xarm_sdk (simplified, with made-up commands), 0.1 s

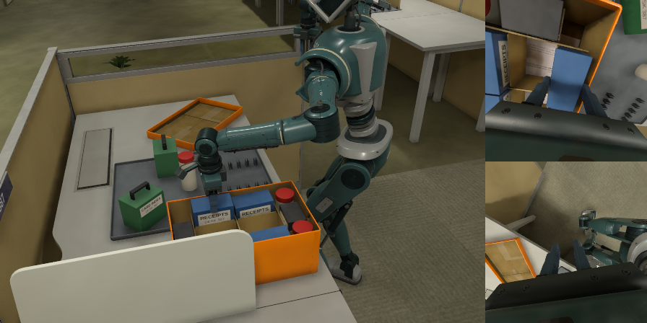R 274 -267 319, 1 0 -100, -100 0 -1, 26. L 224 630 171, 7 -6 -100, 65 -75 9, 60. Base. Camera -362 1485 949, 41 -74 -53, -89 -46 -4
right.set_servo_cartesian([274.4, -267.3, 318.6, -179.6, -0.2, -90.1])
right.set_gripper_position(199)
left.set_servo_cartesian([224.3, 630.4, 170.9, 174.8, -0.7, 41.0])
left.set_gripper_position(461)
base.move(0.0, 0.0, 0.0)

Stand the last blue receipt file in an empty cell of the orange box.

right.set_servo_cartesian([274.4, -267.4, 318.7, -179.6, -0.2, -90.1])
left.set_servo_cartesian([225.0, 629.7, 157.9, 174.8, -0.7, 41.1])
left.set_gripper_position(425)
